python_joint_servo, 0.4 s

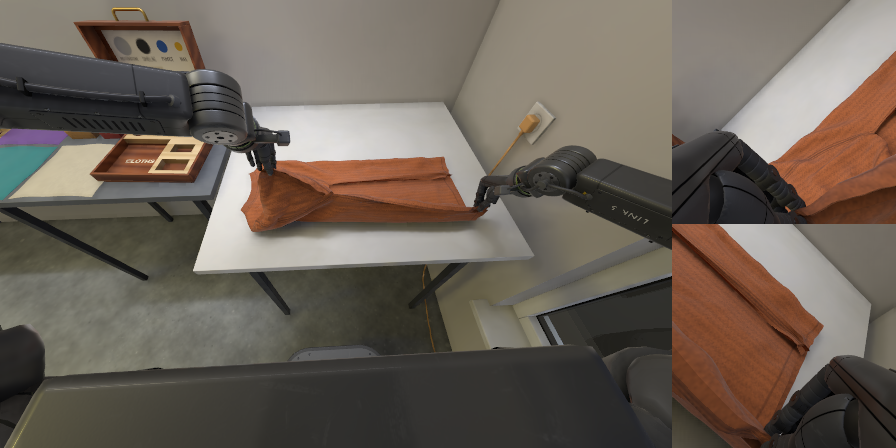R joints 76 84 -90 109 -111 51 -149, 475 -404 858, -13 0 -99, 99 1 -13, 0, tips 13 31 106, 17 44 106, 3 43 106, -11 39 102, -23 40 92. L joints 123 40 -121 120 71 -62 83, 505 119 987, -3 1 -100, -100 3 3, 0, tips 13 -31 105, 19 -43 106, 4 -42 106, -10 -38 102, -23 -40 92. Torso joints 666. Base. Head -3 56. Camera 124 -5 1324, 55 -3 -83, -5 -100 0
right.servo_j([1.327, 1.463, -1.563, 1.894, -1.936, 0.893, -2.595])
right.gripper.move(0.000)
right.move_thumb(0.013, 0.031, 0.106)
right.move_index(0.017, 0.044, 0.106)
right.move_middle(0.003, 0.043, 0.106)
right.move_ring(-0.011, 0.039, 0.102)
right.move_little(-0.023, 0.040, 0.092)
left.servo_j([2.154, 0.694, -2.115, 2.089, 1.239, -1.084, 1.454])
left.gripper.move(0.000)
left.move_thumb(0.013, -0.031, 0.105)
left.move_index(0.019, -0.043, 0.106)
left.move_middle(0.004, -0.042, 0.106)
left.move_ring(-0.010, -0.038, 0.102)
left.move_little(-0.023, -0.040, 0.092)
torso.move(0.666)
base.move(0.000, 0.000, 0.000)
head.move(-0.052, 0.979)

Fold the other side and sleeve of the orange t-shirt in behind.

right.servo_j([1.348, 1.373, -1.550, 1.788, -1.880, 0.983, -2.624])
right.move_thumb(0.015, 0.054, 0.097)
right.move_index(0.016, 0.031, 0.101)
right.move_middle(0.004, 0.037, 0.103)
right.move_ring(-0.011, 0.038, 0.102)
left.servo_j([2.075, 0.623, -2.107, 1.856, 1.300, -0.997, 1.275])
left.move_thumb(0.015, -0.053, 0.097)
left.move_index(0.017, -0.031, 0.101)
left.move_middle(0.004, -0.036, 0.103)
